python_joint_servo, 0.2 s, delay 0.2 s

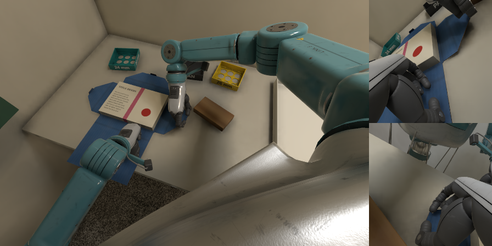R joints 73 32 -91 69 115 -89 -92, 400 -193 18, -26 -17 -95, -65 76 4, 12, tips 18 28 107, 18 64 108, 6 45 63. L joints 26 14 -56 110 3 -74 33, 405 -13 -3, 4 -2 -100, -87 49 -5, 11, tips 17 -28 106, 17 -66 108, 6 -43 74. Torso joints 307. Base. Head -29 60. Camera 126 -33 546, 44 -25 -87, -49 -87 0
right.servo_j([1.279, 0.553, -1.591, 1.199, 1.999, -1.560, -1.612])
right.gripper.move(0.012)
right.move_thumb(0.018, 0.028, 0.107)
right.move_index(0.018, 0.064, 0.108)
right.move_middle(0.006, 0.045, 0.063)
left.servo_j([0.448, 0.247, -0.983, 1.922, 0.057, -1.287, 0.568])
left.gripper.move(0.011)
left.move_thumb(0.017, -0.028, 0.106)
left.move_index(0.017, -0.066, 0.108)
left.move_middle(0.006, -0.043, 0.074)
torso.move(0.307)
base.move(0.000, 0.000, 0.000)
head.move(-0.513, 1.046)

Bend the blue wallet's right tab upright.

right.servo_j([1.334, 0.393, -1.614, 0.978, 2.037, -1.758, -1.544])
right.gripper.move(0.000)
right.move_thumb(0.018, 0.031, 0.105)
right.move_index(0.019, 0.058, 0.106)
left.servo_j([0.444, 0.248, -0.985, 1.911, 0.052, -1.273, 0.569])
left.gripper.move(0.012)
left.move_thumb(0.018, -0.028, 0.108)
left.move_middle(0.006, -0.043, 0.073)
